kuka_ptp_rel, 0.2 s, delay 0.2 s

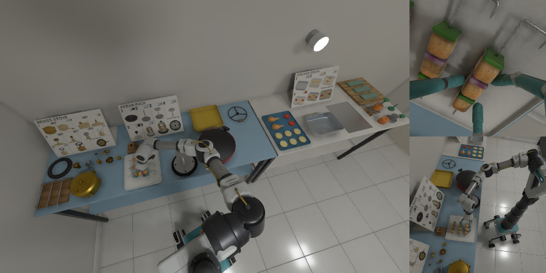R joints 67 10 -85 59 -100 60 62, 601 154 23, 9 35 -93, -97 26 1, 41, tips 0 -27 199, 22 13 199, -24 14 199. Torso joints 459. Base. Camera 39 -40 1130, 46 -27 -85, -50 -86 0

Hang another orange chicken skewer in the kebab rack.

GRIP(32.1)
SET_thumb({thumb_x 0.0, thumb_y -3.4, thumb_z 0.2})
SET_index({index_x 1.3, index_y 0.9, index_z -0.6})
SET_middle({middle_x 2.6, middle_y -2.1, middle_z 0.0})
